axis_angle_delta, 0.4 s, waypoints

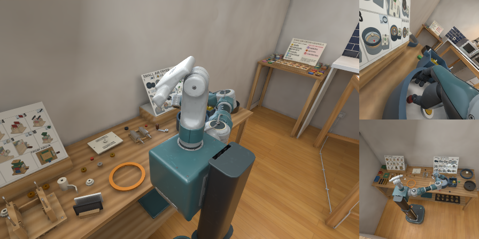R 519 -542 75, 1 -18 -98, 0 -98 18, 27, tips 15 26 125, 24 69 125, 6 68 125, -10 40 66, -21 39 60. Base. Camera -228 352 815, 57 -61 -55, -71 -70 5

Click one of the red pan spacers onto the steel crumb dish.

position: -0.1 -0.1 3.7; rotation: -0.84 0.54 0.01 0.7; gripper: 3.0; thumb: 0.1 -0.2 0.0; index: 0.0 0.0 0.0; middle: 0.0 0.0 0.0; ring: 0.0 0.1 0.0; little: 0.0 0.0 0.0
base: 0.0 0.0 0.0
